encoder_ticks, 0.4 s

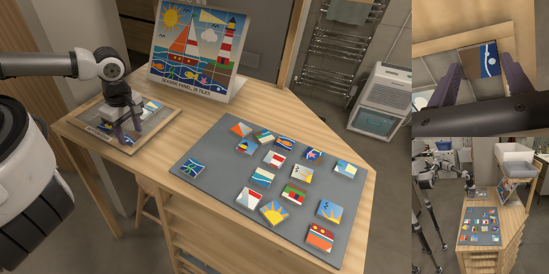R joints -92 100 101 125 88 75 60, 579 198 31, 1 -1 -100, -100 5 -1, 54. Torso joints 629. Base. Camera 222 -266 539, 62 36 -69, 50 -87 -1
1004,3182,3197,3473,3048,2901,2736,54,629,0,0,2048

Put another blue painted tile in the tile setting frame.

1053,3201,3152,3530,3021,2925,2641,54,629,0,0,2048
